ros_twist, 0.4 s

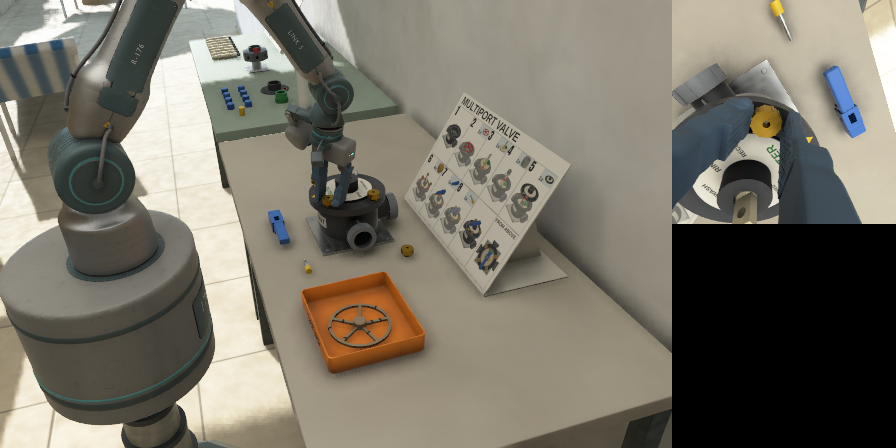R 441 175 130, -11 11 -99, -75 65 15, 30. Base. Camera 311 -936 749, 12 84 -53, 98 -17 -5

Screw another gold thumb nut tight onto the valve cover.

twist: {linear: {x: 0.010, y: -0.008, z: -0.002}, angular: {x: -0.01, y: -0.01, z: 0.00}}
gripper: {position: 0.000}
cmd_vel: {linear: {x: 0.000, y: 0.000}, angular: {z: 0.000}}
